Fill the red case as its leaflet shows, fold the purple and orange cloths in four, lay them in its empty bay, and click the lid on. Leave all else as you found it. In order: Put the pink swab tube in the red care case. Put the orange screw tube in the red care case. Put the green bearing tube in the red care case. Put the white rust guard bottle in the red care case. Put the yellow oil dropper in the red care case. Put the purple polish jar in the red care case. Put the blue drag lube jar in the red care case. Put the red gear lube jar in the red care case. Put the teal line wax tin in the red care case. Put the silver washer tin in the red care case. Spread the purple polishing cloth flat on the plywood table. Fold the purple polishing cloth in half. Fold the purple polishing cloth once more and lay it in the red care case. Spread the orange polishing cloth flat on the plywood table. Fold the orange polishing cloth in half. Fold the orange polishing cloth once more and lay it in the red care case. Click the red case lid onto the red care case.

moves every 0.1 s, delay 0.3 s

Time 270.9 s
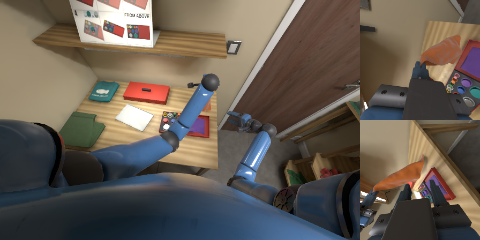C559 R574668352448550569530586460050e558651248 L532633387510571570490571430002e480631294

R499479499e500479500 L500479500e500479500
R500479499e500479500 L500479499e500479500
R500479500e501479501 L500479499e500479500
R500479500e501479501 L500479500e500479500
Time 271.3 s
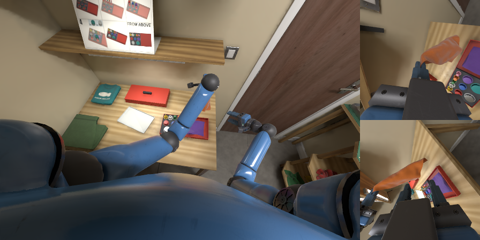C560 R574669352448550569530586460050e558651248 L532633387510571570490571430002e480631294

R500481500e500479500 L500481500e500480500
R500485500e500479500 L500485500e499481498
R500492500e500486500 L500492500e499488498
hold
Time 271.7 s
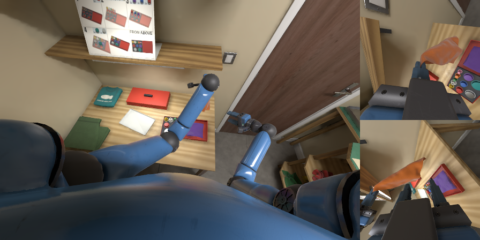C560 R574669352448550569530586460050e558651248 L532633387510571570490571430002e480631294

hold
R500499500 L500499500
hold
hold
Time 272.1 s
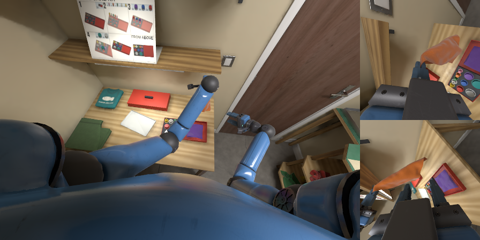C559 R574671352448550569530586460050e558651248 L532635387510571570490571430002e480632293

hold
hold
hold
hold
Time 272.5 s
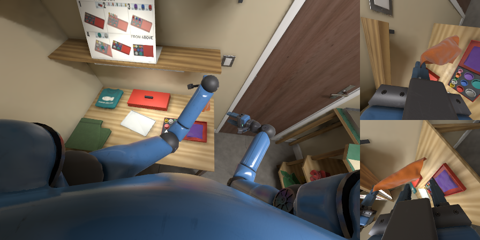C559 R574670352448550569530586460050e557651247 L532635387510571570490571430002e480632293

hold
hold
hold
hold
hold
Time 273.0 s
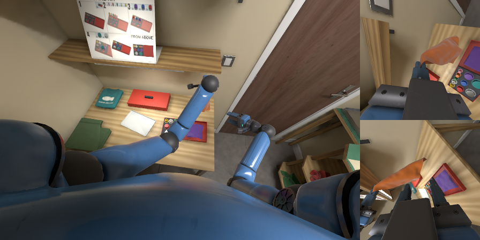C560 R574670352448550569530586460050e557651247 L532635387510571570490571430002e480632293

B496500500
B485500500
B470500500
B456500500
B447500500
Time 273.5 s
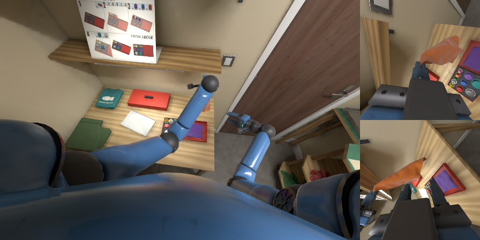C560 R574671351448551569530586459050e557651245 L532635386510571569490570429002e479631291

B442500500
B441500501
B446500501
B455500500
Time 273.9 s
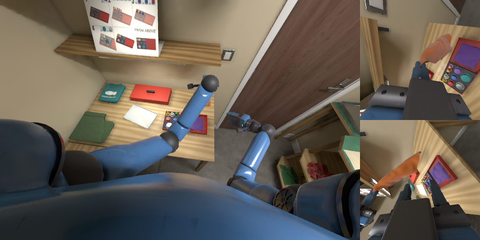C559 R574670352448550569530586460050e557651248 L532635387510571570490571430002e480632294

B467500500
B480500500
hold
hold
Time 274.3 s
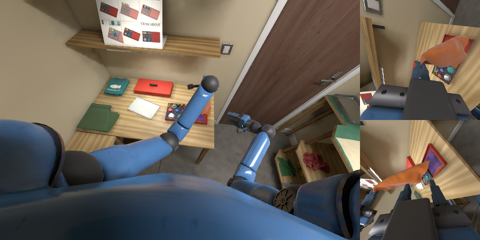C559 R574670353448550570530587460050e558651249 L532634387510570570490571430002e480632295

hold
hold
hold
hold
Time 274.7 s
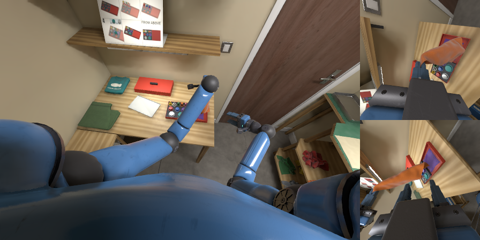C560 R574671352448550569530586460050e557651247 L532635387510571570490570430002e480632293

hold
hold
hold
hold
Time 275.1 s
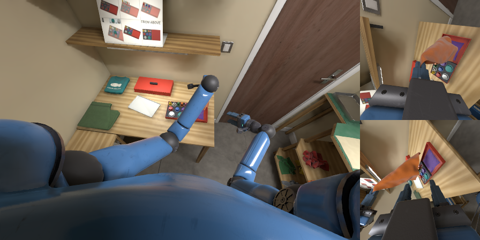C559 R574670352448550569530587460050e558651248 L532634387510571570490571430002e480632294

hold
hold
hold
hold
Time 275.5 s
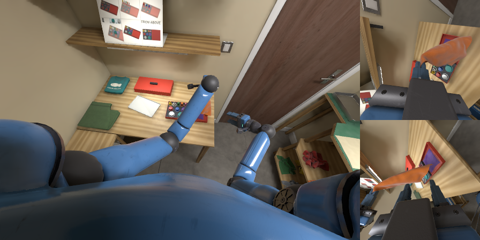C560 R574671352448550569530586460050e557651247 L532635387510571570490570430002e480632293

hold
hold
hold
hold
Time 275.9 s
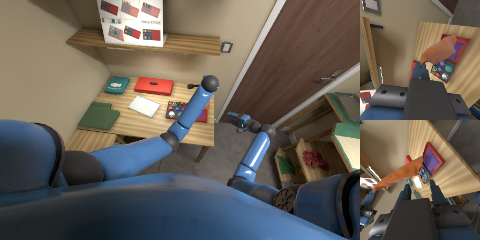C559 R574670352448550569530586460050e557651248 L532635387510571570490571430002e480632294

hold
hold
hold
hold
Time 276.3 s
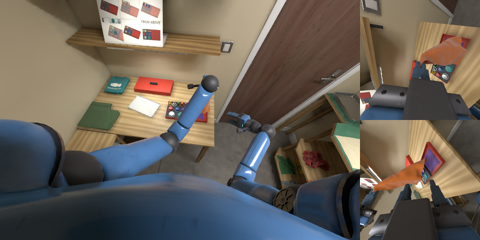C560 R574670352448550569530586460050e557651247 L532635387510571570490571430002e480632293

hold
hold
hold
hold
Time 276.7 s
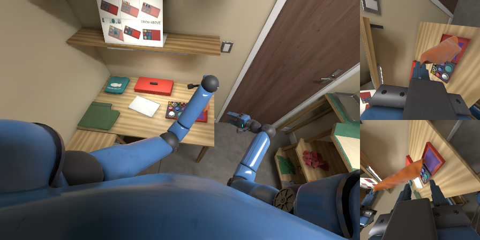C559 R574670352448550569530586460050e557651247 L532635387510571570490571430002e480632293

hold
hold
hold
hold
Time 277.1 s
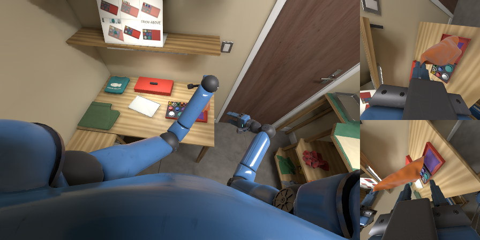C559 R574670352448550569530586460050e557651247 L532635387510571570490571430002e480632293

hold
hold
hold
hold
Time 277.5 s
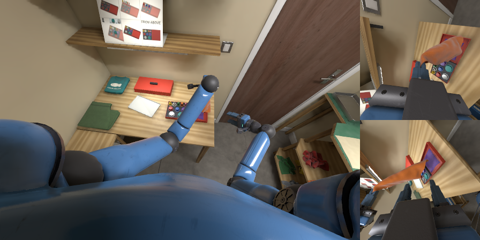C560 R574670352448550569530586460050e557651247 L532635387510571570490571430002e480632293

hold
hold
R498501498499499498500 L500500499500499500500
R496502497499498496500 L500500498500498500500
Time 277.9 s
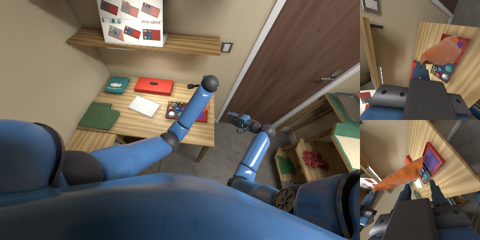C559 R574670352448550569530586460050e557651247 L532635387510571570490571430002e480632293

R494503495498497494500 L500500496500497500500
R492504492497496492500 L500500495500496500500
R491505491497496490500 L500500495500495500500
R490506490497495488500 L500500494500494500500
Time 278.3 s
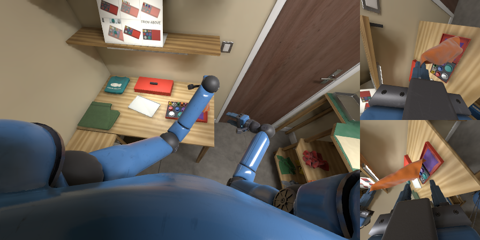C560 R573671351449554567536584459050e557651247 L532635386509571570492571430002e480632293

R489506490497495488500 L500501494500493500500
R489505490497495488500 L500501493500493500500
R489506490497495487500 L500500493500493500500
R490506490498496487500 L500500494500493500500
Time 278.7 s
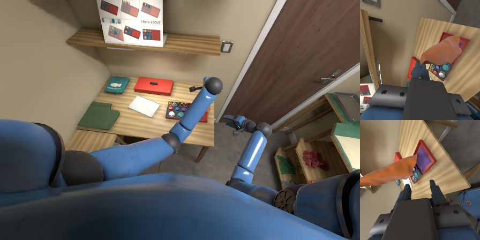C559 R568674347455565561552574458050e554652244 L532635384502571571498571429002e482632292

R490506490498497487500 L500501494500494500500
R490505490498497487500 L500501493500494500500
R489505490499496487500 L500501493500493500500
R489505490499496487500 L500501493500493500500
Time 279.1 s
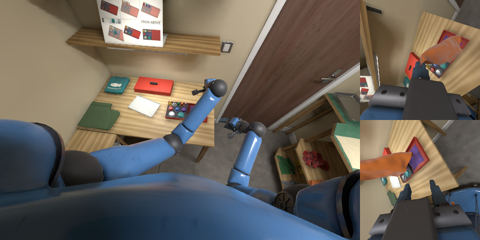C560 R564677342466576556568561459050e550652240 L532636381495571571505571430002e484631291

R489506490499497487500 L500501493500493500500
R489506490500498487500 L500500493500493500500
R489505491501498487500 L500500493499492500500
R489504491501498487500 L500501492499492500500
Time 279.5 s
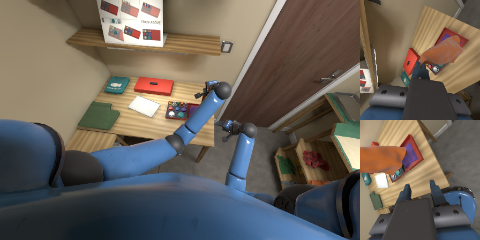C559 R559679338479582553581545462050e548653234 L532636378488571570513571431002e486630289

R489505493501499486500 L501502493500493500500
R488505494502499486500 L500502493500492500500
R487504495502499487500 L500502494500491500500
R487504496502499487500 L501503494500492500500
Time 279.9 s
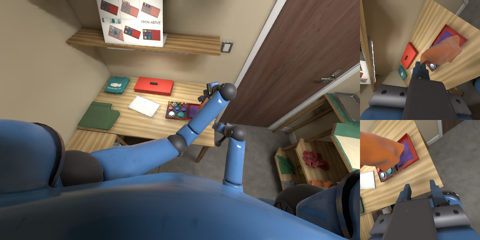C559 R554681335495584553589528465050e547652227 L532637375480571568520571432002e488629289

R487505498503500487500 L501503494500492500500
R486505499504500487500 L500504494500491500500
R485504501504500487500 L500504494500490500500
R484504502505501488500 L500504494500490500500
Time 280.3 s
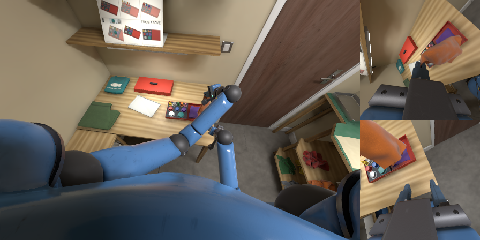C559 R549683333512582556594510466050e549652222 L533638372471571564529571435002e491627289

R484503503505501488500 L500504495500490500500
R484503503505501488500 L501505495500490500500
R483503504506502488500 L501505494500490500500
R483504504507503488500 L500505494500489500500
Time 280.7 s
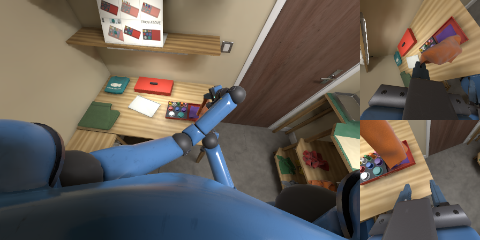C559 R542685334527574562594494465050e552652223 L532640370462571559538571440002e494624290

R482504503508503489500 L501504494500489499500
R482503503508503490500 L501505494500489499500
R482503503508503490500 L501505494500489500500
R482502504508503491500 L501505493499490500500
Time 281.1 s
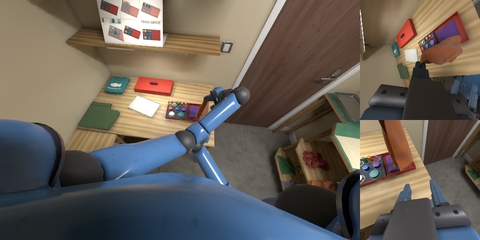C559 R534687335542561567590481460050e552652228 L533642367453571553547571447002e498620291

R483502503508503492500 L501504494500491500500
R485502502507503494500 L500504495500492500500
R489502501505503496500 L501502496500494499500
R493501501504502497500 L500502497500495499500
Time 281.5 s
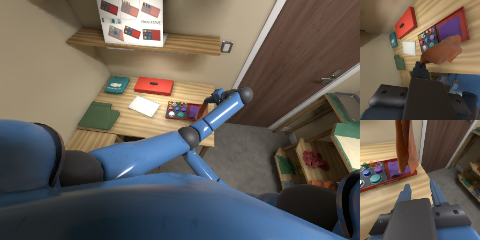C560 R526688337553545572585474453050e547653235 L533645365445571545555571455002e501615293

R497500501
hold
hold
R500500499
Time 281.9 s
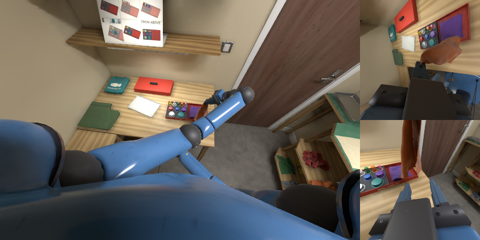C560 R523689337557538572582473449050e544653238 L533646364442571540558570459002e503613294

hold
hold
hold
hold
hold
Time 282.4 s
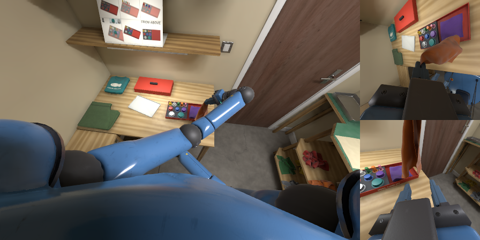C559 R523689337557538572582473449050e544653238 L533646364442571541558570459002e502613294

hold
hold
hold
hold
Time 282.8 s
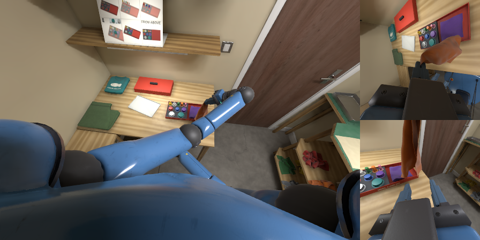C559 R523689337557538572582473449050e544653238 L533646364442571541558570459002e502613294

hold
hold
hold
hold
hold
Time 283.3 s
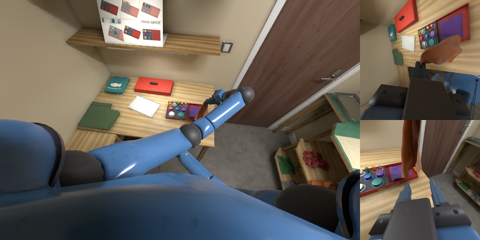C560 R523689337557538572582473449050e544653238 L533646364442571541558570459002e503613294

hold
R500500500500500500497
R501501503501501500500
R503503505502501499500
R504505508503501498500
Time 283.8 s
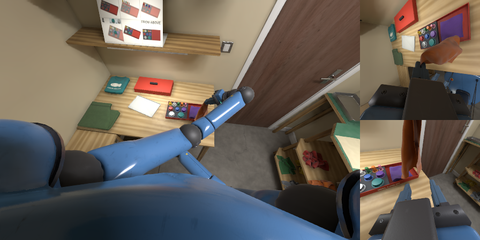C559 R523689337557538572582473449050e544653238 L533646364442571541558570459002e503613294

R506507511505502498489
R508508515506503498500
R509509516507503498495
R510509517506503498500
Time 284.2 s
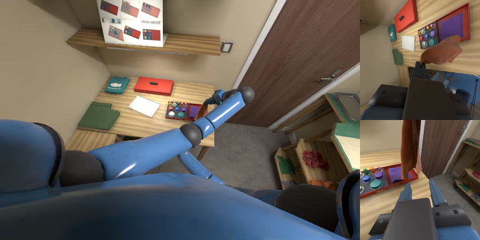C559 R524690340559534573581474447041e542652241 L533646364442571541558570459002e503613294

R511509517505502498500
R511507517504501499500
R512506516502501500500
R512504514501501500500
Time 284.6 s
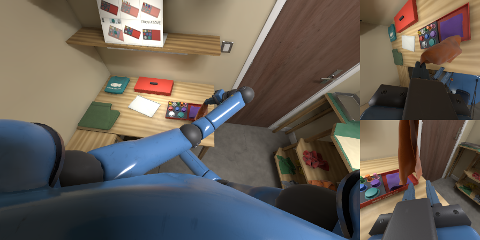C560 R529694348564526573577477441031e538651247 L533646364443571541558570459002e503613294

R510503511
R507502508
R504501505
R502500502
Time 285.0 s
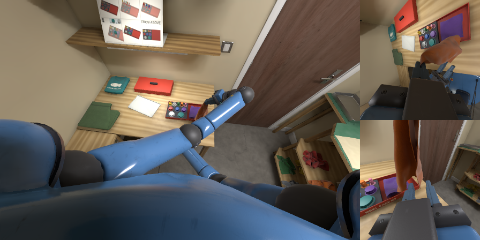C560 R534697354565523573576478439031e536650252 L533646364443571541558570459002e502613294

hold
hold
hold
hold
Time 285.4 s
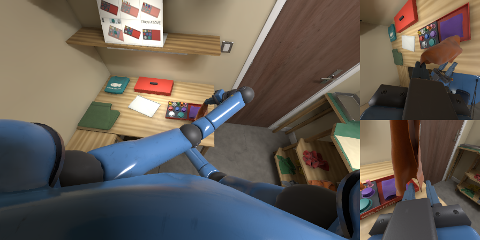C560 R536697356565523573576478439031e536650252 L533646364442571541558570459002e503613294

R500500500500500500469
hold
hold
hold
hold
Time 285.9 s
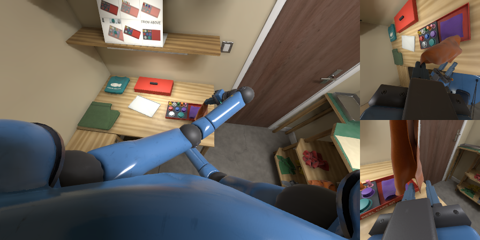C560 R536698356565523573576478439031e536650252 L533646364442571541558570459002e503613294

hold
hold
hold
hold
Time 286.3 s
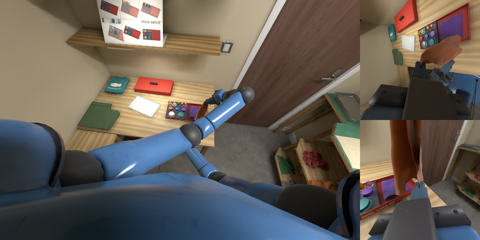C559 R536698356565523573576478439002e536650252 L533646364442571541558570459002e503613294

hold
hold
hold
hold
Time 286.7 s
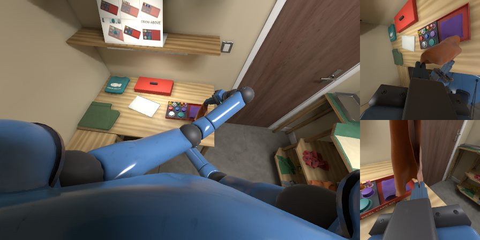C560 R536698356565523573576478439002e536650252 L533646364442571541558570459002e503613294

R500499499499498499500 L499500499500501500500
R501499497498496499500 L498500498500502500500
R503499496496494499500 L497500497500504500500
R504498495495492498500 L496500496500505500500
R504498493494490498500 L494500494500506500500
R504497493493489497500 L493500494499507500500
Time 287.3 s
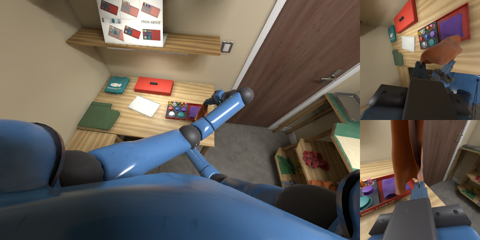C560 R536697355561525575579475444002e539651249 L533646363444571542557570457002e501615292

R504497493493488497500 L492500494499507499500
R505497493493488497500 L492501494500507499500
R505497492492488497500 L493501494500508500500
R505497492492488497500 L493501494500508500500
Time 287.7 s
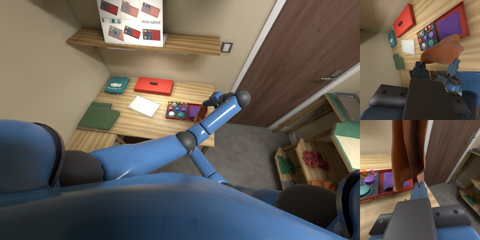C559 R538696353549531581586467460002e545653239 L530646361449572547553569451002e496623289

R505497493493489497500 L493501494499507500500
R505497493493489497500 L493502494499507500500
R505497492492488497500 L492502494499508499500
R506496492492488496500 L492502493499508499500
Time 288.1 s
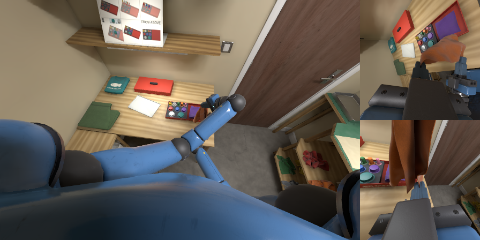C559 R540695350536538585589460480002e550652229 L527647358455573552547569444002e491630284

R506495492493488496500 L493502492499508499500
R506496492493488496500 L493502492499508500500
R507496492494488495500 L493503492499508500500
R507495492494488495500 L493503492499508499500
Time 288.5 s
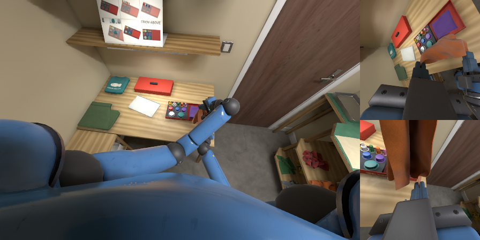C560 R543693346523547585589454501002e552652220 L524648355463574556541567438002e485636280

R506494491494488494500 L493504491499508499500
R506494491494488494500 L493504491498508500500
R507494491494488494500 L493504491498508500500
R508494492494488494500 L493505490498508499500
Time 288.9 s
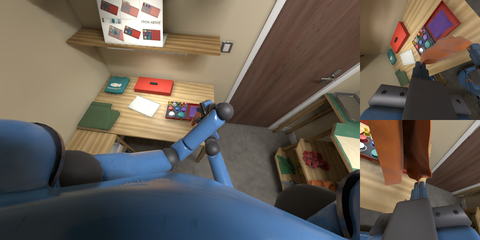C559 R546691342511554584583449521002e551651215 L520649351471575559533566433002e479640276

R508494491494489493500 L493505490498508499500
R507493490495489493500 L493505490498508499500
R507492490495488493500 L493505489498508500500
R508492490495488492500 L493506488498509500500
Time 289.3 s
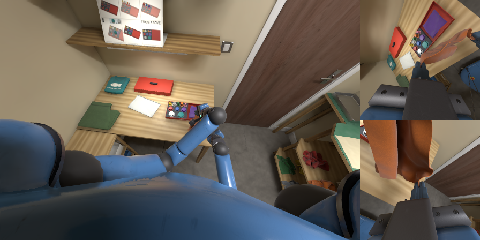C559 R549689339502560580573445540002e548650212 L517651347479577560525564427002e472644272

R508491490495489492500 L493507488498509499500
R508490489494489492500 L493507488498508499500
R508489489494489492500 L494507488497508500500
R508489489494490491500 L494508487497509500500
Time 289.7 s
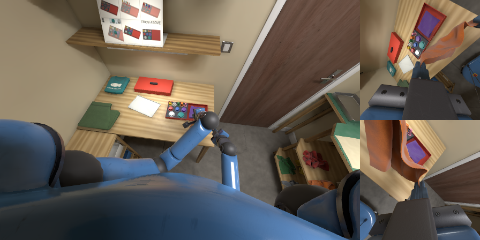C559 R553685334496566575558441556002e545650211 L514654342488579560516561422002e465648267

R508487488493491491500 L494509486497509500500
R509485486493492490500 L494509485497508500500
R508484485493493490500 L494509485497508500500
R508483485492494490500 L495510485496508500500
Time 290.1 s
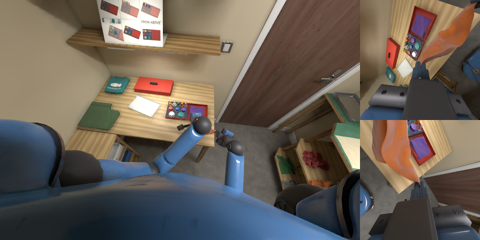C560 R556680329494574567541441569002e543650212 L512657336496582558505558419002e458650262

R507482485492495490500 L495510484496507500500
R506482486492495490500 L495510485496507500500
R506484488493495491500 L496509487497506500500
R505487490494496492500 L497507489498505500500
